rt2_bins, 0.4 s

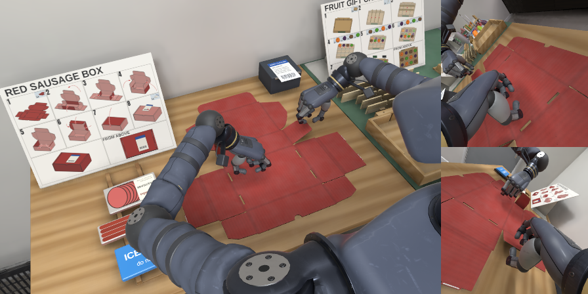R 625 -189 46, -1 21 -98, -3 98 21, 12, tips 18 28 106, 18 66 107, 6 43 74, -10 40 66, -21 39 60. L 524 51 25, 0 0 -100, 23 97 0, 12, tips 17 -28 106, 17 -66 108, 6 -43 74, -10 -40 66, -22 -39 60. Base. Camera -54 317 832, 65 -20 -74, -34 -94 -4

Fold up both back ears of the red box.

0 128 142 113 128 128 128 224 128 128 128 128 128 128 128 128 128 128 128 128 128 128 128 128 128 104 128 128 128 223 128 128 128 128 128 128 128 128 128 128 128 128 128 128 128 128 128 128
